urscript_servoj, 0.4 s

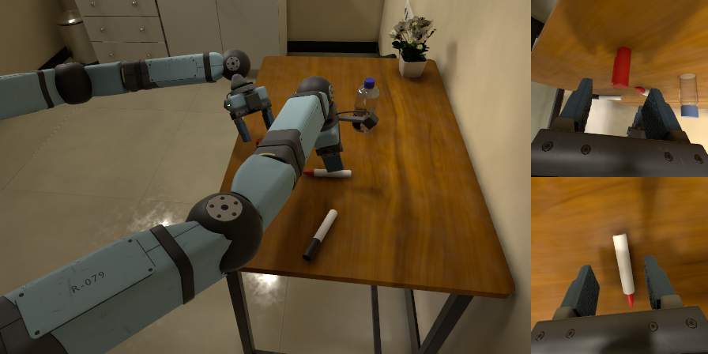R joints 82 0 -86 34 -115 82 -102, 847 -94 57, 22 -20 -96, -68 -73 0, 55. L joints 73 19 -70 58 102 -76 114, 759 86 68, -8 -60 -80, 99 -14 0, 60. Torso joints 140. Camera 346 -556 642, 40 60 -69, 80 -59 -5
servoj([1.4397, -0.0014, -1.4939, 0.5885, -2.0011, 1.4390, -1.7743]) # right
rq_move(105) # right
servoj([1.2677, 0.3380, -1.2186, 1.0172, 1.7835, -1.3311, 1.9860]) # left
rq_move(91) # left
set_torso([0.140])

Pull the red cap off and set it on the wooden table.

servoj([1.5227, 0.0110, -1.4738, 0.6193, -1.9691, 1.5243, -1.7837]) # right
rq_move(92) # right
servoj([1.3517, 0.3483, -1.2034, 1.0468, 1.8158, -1.3970, 2.0512]) # left
